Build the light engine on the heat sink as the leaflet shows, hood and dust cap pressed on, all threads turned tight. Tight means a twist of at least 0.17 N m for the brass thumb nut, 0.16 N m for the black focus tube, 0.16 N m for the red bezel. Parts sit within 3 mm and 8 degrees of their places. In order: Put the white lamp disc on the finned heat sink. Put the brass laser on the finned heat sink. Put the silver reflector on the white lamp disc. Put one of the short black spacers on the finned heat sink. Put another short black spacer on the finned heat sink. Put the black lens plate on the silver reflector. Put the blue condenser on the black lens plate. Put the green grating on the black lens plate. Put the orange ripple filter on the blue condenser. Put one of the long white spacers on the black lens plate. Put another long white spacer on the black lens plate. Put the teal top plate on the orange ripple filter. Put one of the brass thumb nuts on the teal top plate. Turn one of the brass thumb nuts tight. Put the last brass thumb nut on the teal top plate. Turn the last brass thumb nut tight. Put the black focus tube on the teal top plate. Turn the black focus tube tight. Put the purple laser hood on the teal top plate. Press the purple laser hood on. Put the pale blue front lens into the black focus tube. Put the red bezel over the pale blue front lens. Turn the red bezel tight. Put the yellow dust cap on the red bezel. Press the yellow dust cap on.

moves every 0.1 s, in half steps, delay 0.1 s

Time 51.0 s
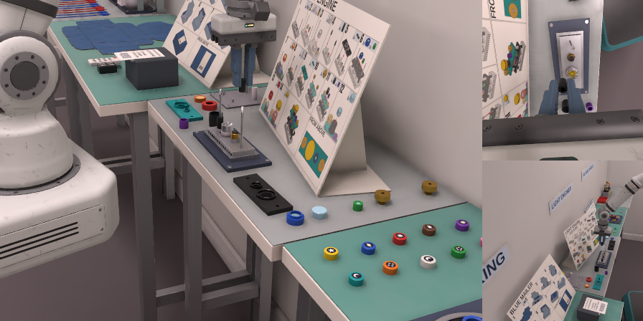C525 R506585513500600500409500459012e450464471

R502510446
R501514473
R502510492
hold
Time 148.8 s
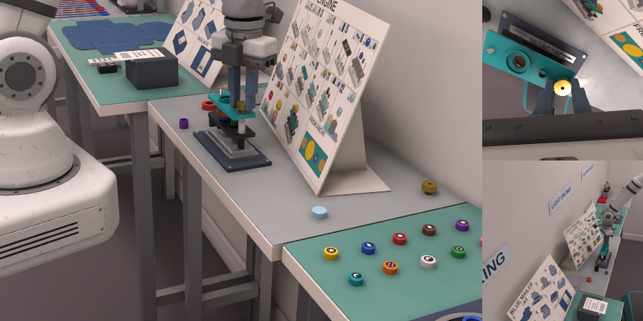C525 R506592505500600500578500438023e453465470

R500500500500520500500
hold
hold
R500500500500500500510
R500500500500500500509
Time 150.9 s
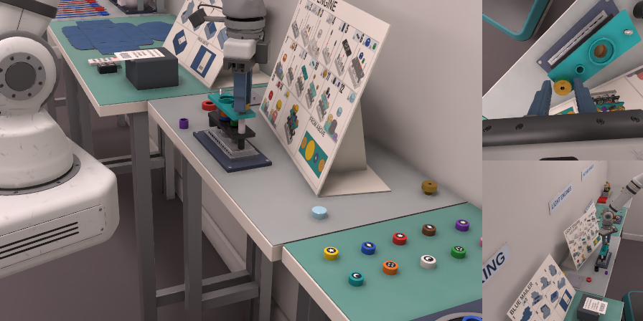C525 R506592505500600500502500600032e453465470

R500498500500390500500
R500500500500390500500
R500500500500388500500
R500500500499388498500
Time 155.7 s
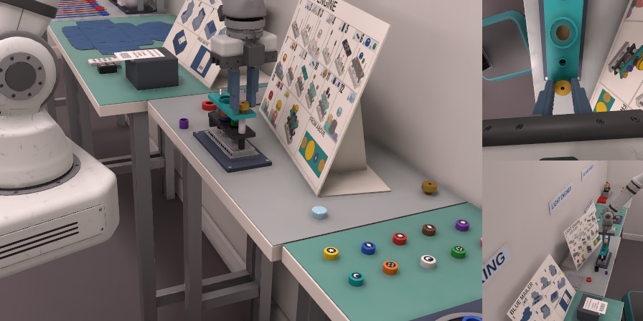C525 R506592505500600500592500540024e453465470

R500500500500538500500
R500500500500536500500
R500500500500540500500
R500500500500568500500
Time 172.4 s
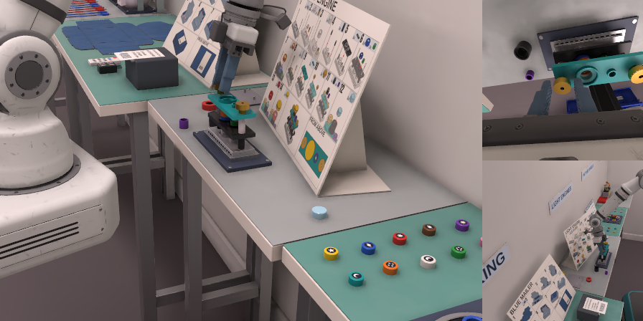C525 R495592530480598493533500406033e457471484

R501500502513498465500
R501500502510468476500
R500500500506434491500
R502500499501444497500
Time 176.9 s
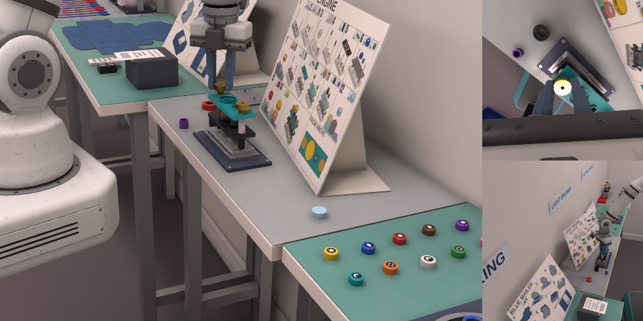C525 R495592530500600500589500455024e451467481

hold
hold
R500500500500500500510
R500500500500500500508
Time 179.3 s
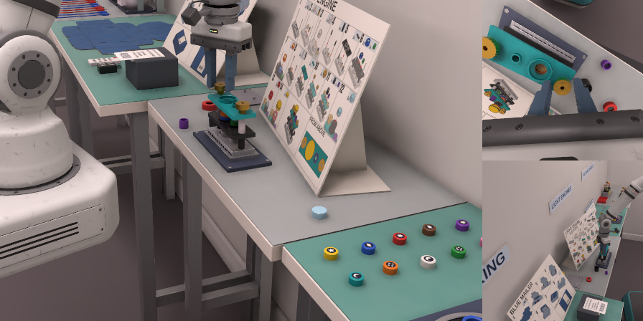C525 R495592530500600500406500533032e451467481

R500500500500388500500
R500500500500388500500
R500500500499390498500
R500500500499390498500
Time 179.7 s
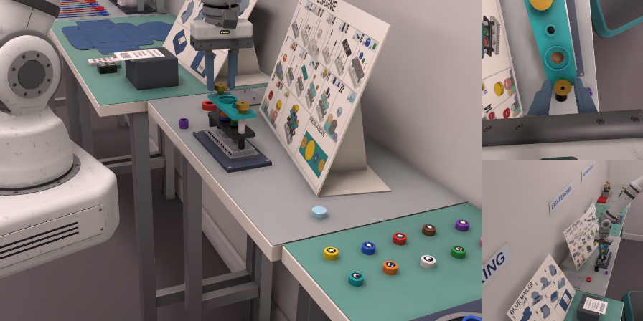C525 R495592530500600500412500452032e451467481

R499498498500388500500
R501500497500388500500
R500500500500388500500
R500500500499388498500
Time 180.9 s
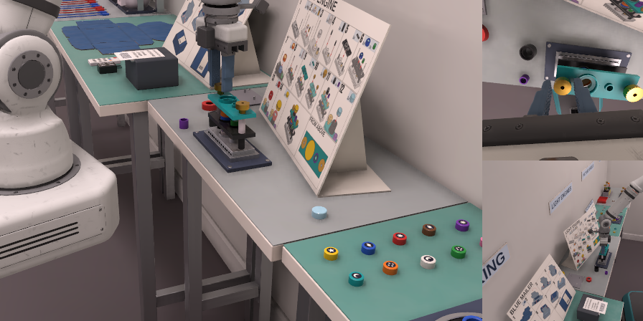C525 R495592530500600500559500419032e451467481

hold
hold
hold
hold
R500500500500518500495
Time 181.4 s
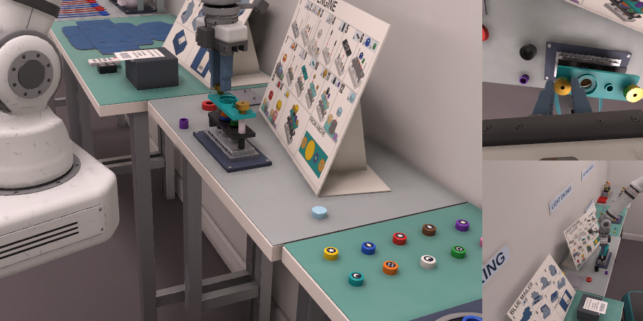C525 R495592530500600500559500419024e451467481

R500500500500560500500
R500500500500596500500
R500500500500610500500
R500500500500612500500
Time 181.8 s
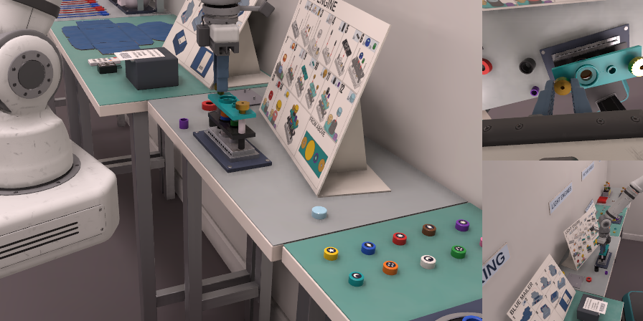C525 R495592530500600500501500400023e451467481

R500502500501612502500
R500502500501610502500
R500500500500610500500
R500500500500612500500
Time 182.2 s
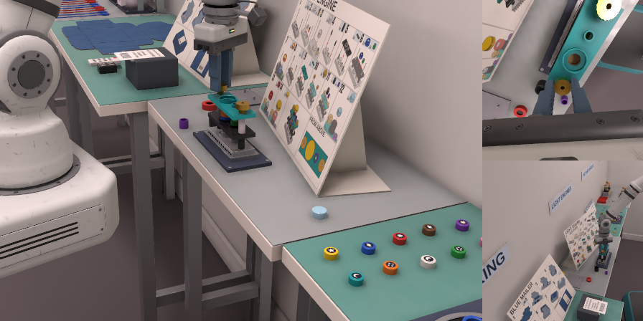C525 R495592530500600500427500431023e451467481

R500500500500612500500
R500500500500612500500
R500500500500612500500
R500500500500612500500
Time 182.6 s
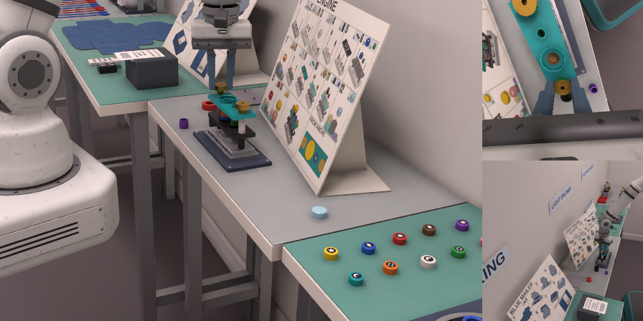C525 R495592530500600500400500509023e451467481

R500500500500610500500
R500500500500610500500
R500500500500612500500
R500500500502612499500
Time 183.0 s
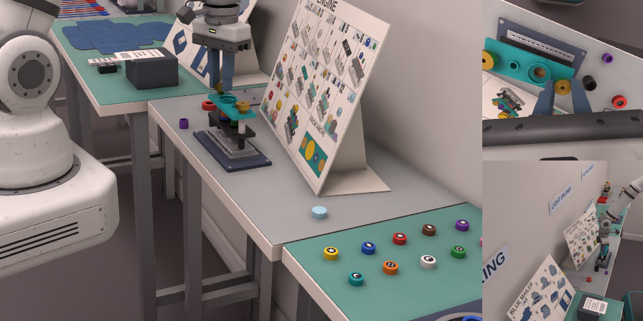C525 R495592530500600500439500580023e451467481

R500500500502612499500
R500500500501612502500
R500500500501610502500
R500500500500610500500
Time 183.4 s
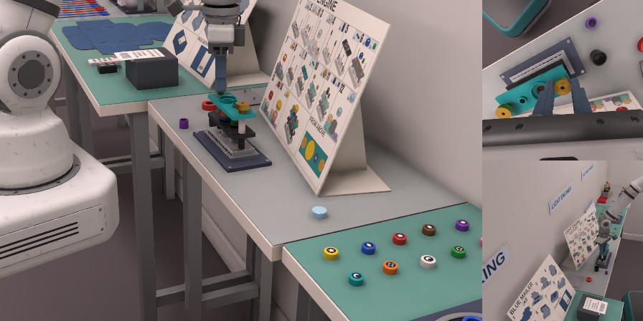C525 R496592530500600500518500598023e451467481

R499500498500612500500
R499500498502612499500
R500502500502612499500
R500502500500612500500
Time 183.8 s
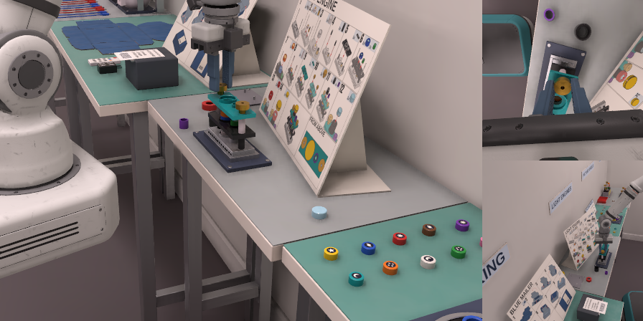C525 R495592530500600500585500552023e451467481

R500500500501612502500
R500500500500610500500
R500500500500610500500
R500500500500594500500
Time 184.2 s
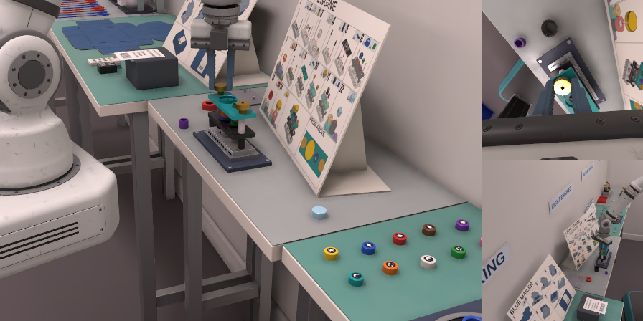C525 R495592530500600500596500472023e451467481

R500500500500552500500
R500500500500516500500
hold
hold
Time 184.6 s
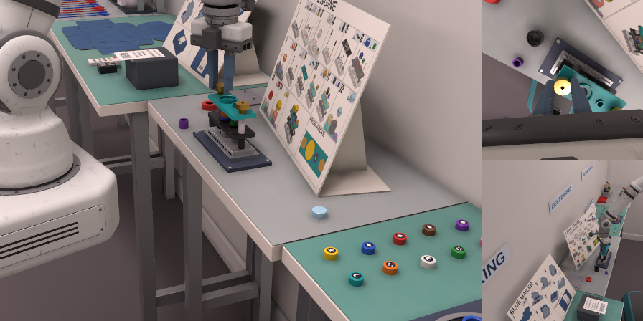C525 R495592530500600500587500451023e451467481

R500500500500500500510
R500500500500500500509
hold
hold
R500500500500482500500
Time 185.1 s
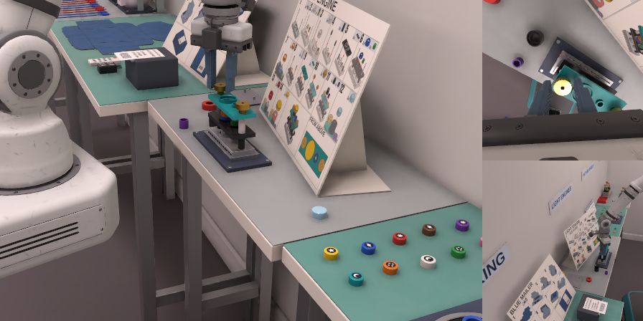C525 R496592530500600500587500451032e451467481

R500500500500440500500
R500500500500404500500
R499500498500390500500
R499500498500390500500
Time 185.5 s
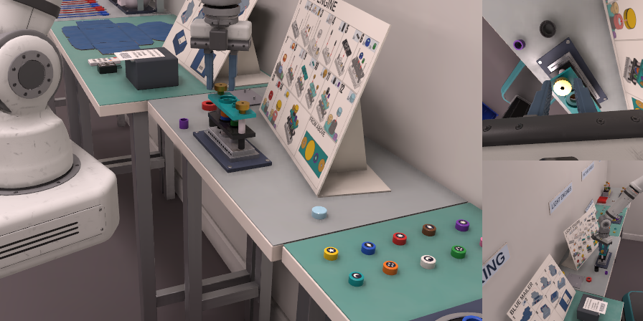C525 R495592530500600500600500510032e451467481

R500498500500390500500
R500498500500388500500
R500500500500388500500
R500500500500390500500
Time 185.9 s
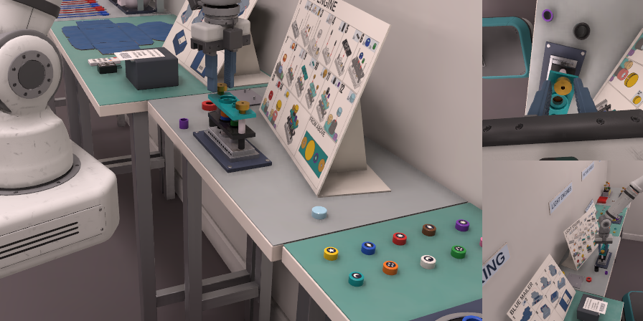C525 R495592530500600500560500580032e451467481

R500500500500390500500
R500500500500388500500
R500500500500388500500
R500500500500388500500
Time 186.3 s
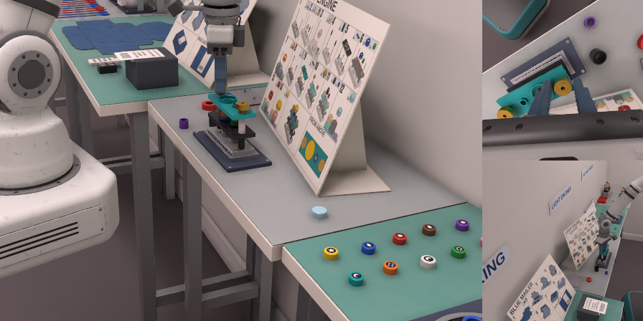C525 R495592530500600500481500598032e451467481

R500500500499388498500
R500500500499390498500
R500498500500390500500
R500498500500388500500
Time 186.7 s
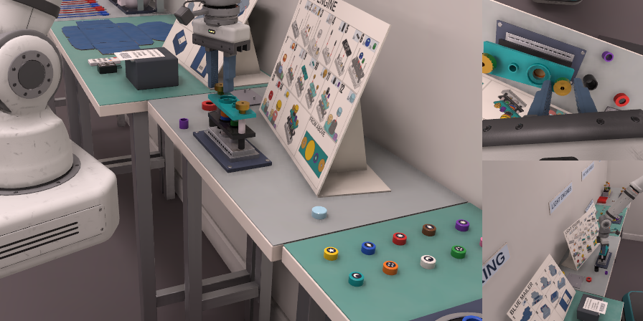C525 R495592530500600500414500552032e451467481

R500500500500388500500
R500500500500388500500
R500500500499390498500
R499500498499390498500
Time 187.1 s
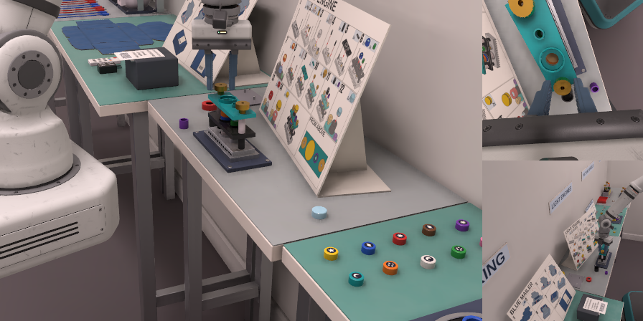C525 R496592530500600500404500471032e451467481

R499500498500388500500
R502500499500388500500
R500498500500390500500
R500498500500390500500
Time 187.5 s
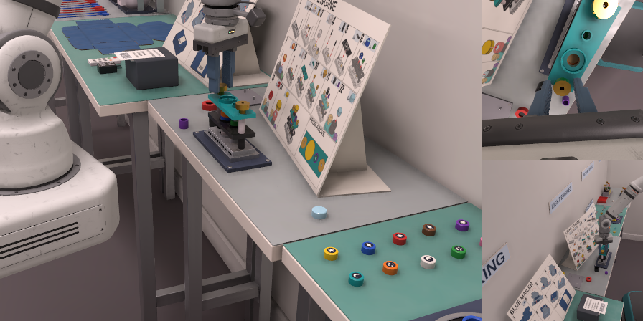C525 R495592530500600500457500410032e451467481

R500500500500388500500
R500500500499388498500
R500500500499388498500
R500500500500406500500
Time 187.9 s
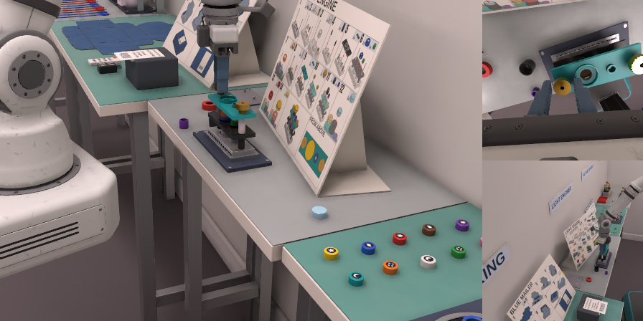C525 R495592530500600500539500408032e451467481

R500500500500450500500
R500500500500486500500
hold
R500498500500500500488
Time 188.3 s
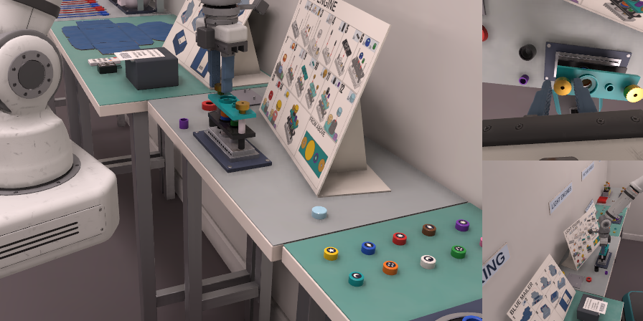C525 R495592530500600500558500419032e451467481

hold
R500500500
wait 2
R500500500500500500494
R500500500500518500500
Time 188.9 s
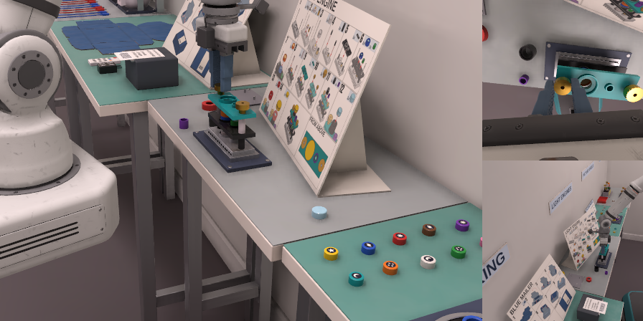C525 R495592530500600500558500419024e451467481

R500500500500560500500
R500502500501596502500
R500502500501608502500
R500502500500610500500
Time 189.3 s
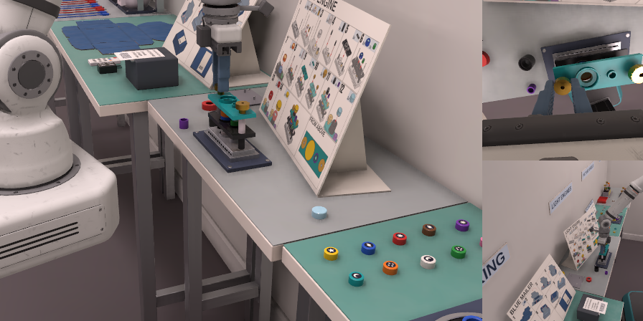C525 R495592530500600500512500401024e451467481

R500502500500612500500
R500502500500612500500
R500502500500612500500
R500502500500612500500
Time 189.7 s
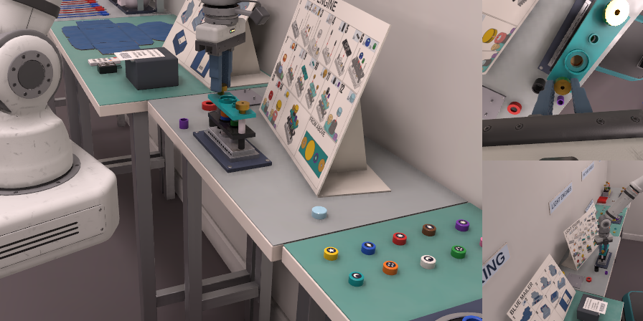C525 R495592530500600500434500424024e451467481

R500502500500612500500
R500502500500610500500
R499502498500610500500
R499502498500612500500
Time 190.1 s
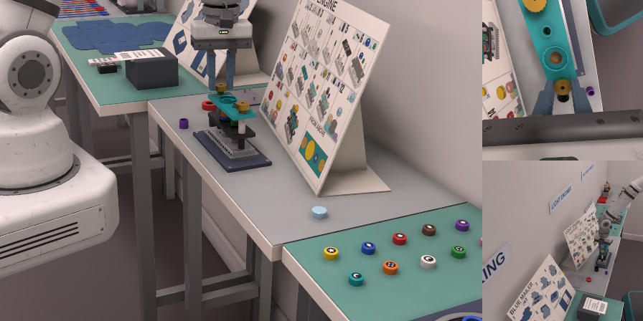C525 R496592530500600500400500498024e451467481

R499502498500612500500
R500502500500612500500
R500502500501612502500
R500502500502612499500
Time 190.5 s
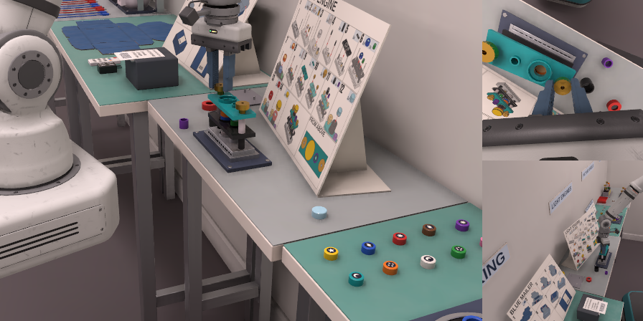C525 R496592530500600500432500573024e451467481

R499502498500610500500
R499502498501610502500
R500502500501612502500
R500502500500612500500
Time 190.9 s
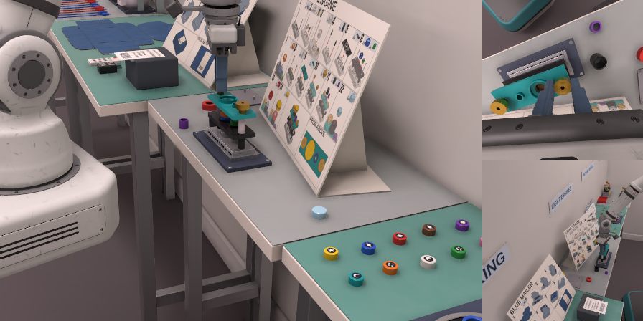C525 R495592530500600500508500600024e451467481

R500502500500612500500
R500502500500612500500
R500502500500612500500
R500502500500610500500
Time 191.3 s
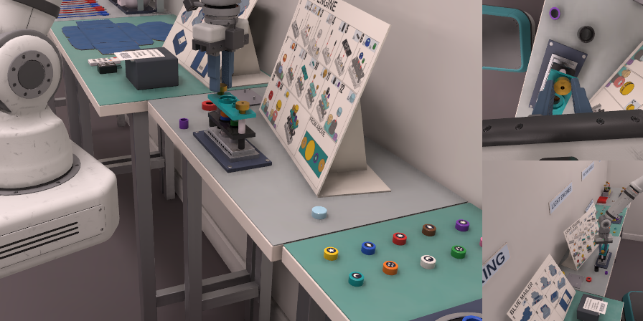C525 R495592530500600500579500561024e451467481

R500502500500610500500
R500502500500612500500
R500502500500612500500
R500502500502594499500
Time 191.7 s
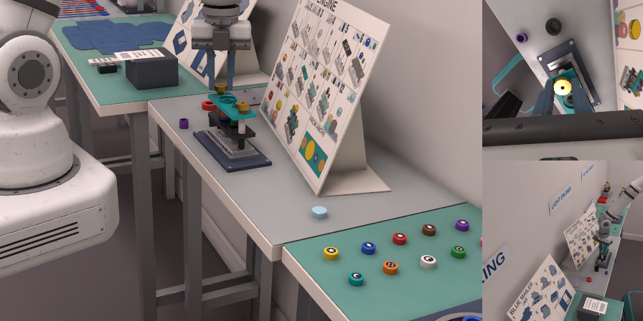C525 R495592530500600500598500482024e451467481

R500502500502552499500
hold
hold
R500500500500500500510
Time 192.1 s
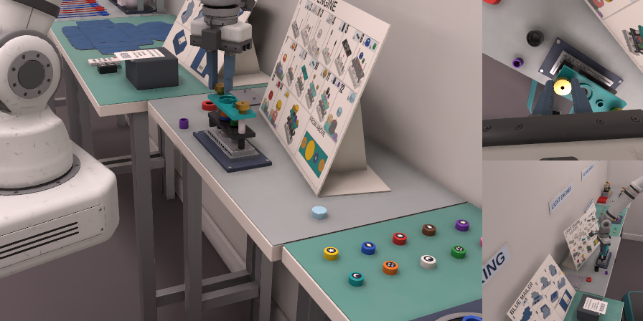C525 R495592530500600500587500451024e451467481

R500500500500500500508
hold
hold
R500500500500496500500
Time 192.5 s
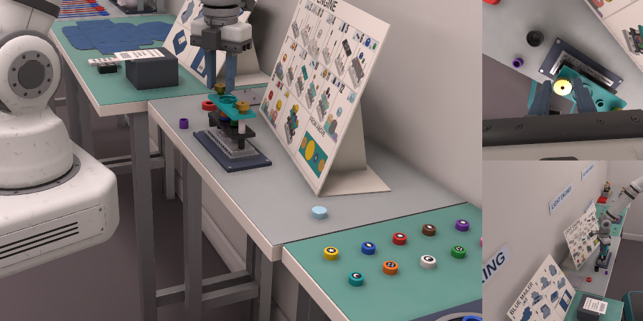C525 R495592530500600500587500451032e451467481

R500500500500462500500
R500500500500418500500
R500500500500394500500
R500500500500388500500
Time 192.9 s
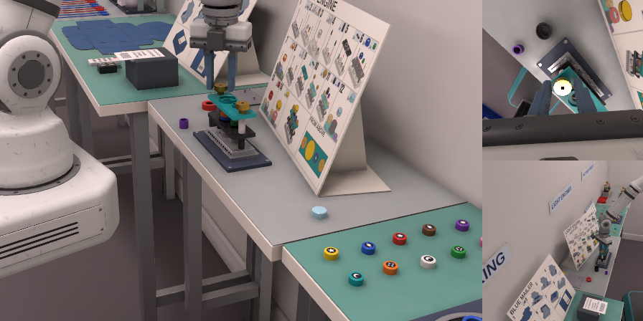C525 R495592530500600500600500499032e451467481

R500500500500388500500
R500500500499390498500
R500500500499390498500
R500498500500388500500
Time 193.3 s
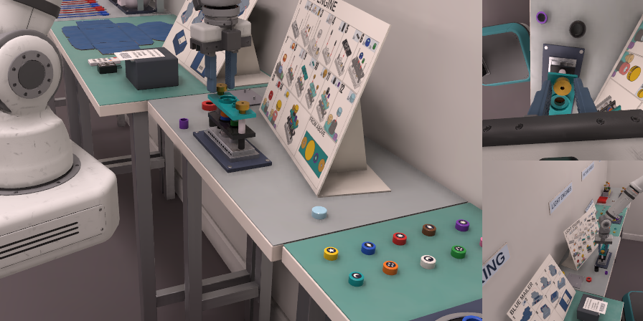C525 R495592530501600500568500573032e451467481

R500498500498388501500
R500500500500388500500
R500500500500388500500
R501500497500390500500
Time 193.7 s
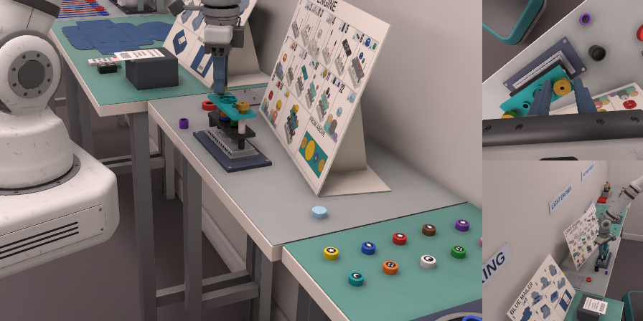C525 R495592530500600500490500600032e451467481

R500500500499390498500
R500500500499388498500
R500500500500388500500
R500500500500390500500
